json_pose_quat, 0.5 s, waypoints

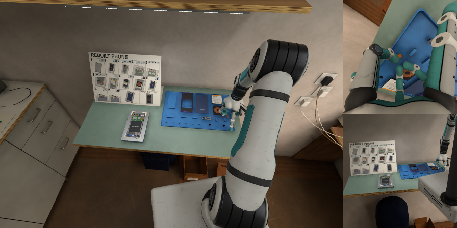R 552 -260 26, 1 2 -100, 56 83 2, 14, tips 0 -15 131, 109 -35 133, 9 12 131, -9 12 131, -113 -36 129. Base. Camera 16 172 817, 60 -10 -80, -17 -99 0
{"arm": {"position": [0.552, -0.260, 0.026], "rotation": [0.001, 0.290, 0.957, 0.009], "gripper": 0.014, "thumb": [0.000, -0.015, 0.131], "index": [0.109, -0.035, 0.133], "middle": [0.009, 0.012, 0.131], "ring": [-0.009, 0.012, 0.131], "little": [-0.113, -0.036, 0.129]}, "base": [0.000, 0.000, 0.000]}

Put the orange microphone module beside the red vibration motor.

{"arm": {"position": [0.552, -0.261, 0.006], "rotation": [0.001, 0.289, 0.957, 0.009], "thumb": [0.000, -0.016, 0.132], "index": [0.111, -0.036, 0.131], "middle": [0.009, 0.012, 0.132], "ring": [-0.009, 0.013, 0.132], "little": [-0.113, -0.037, 0.129]}}
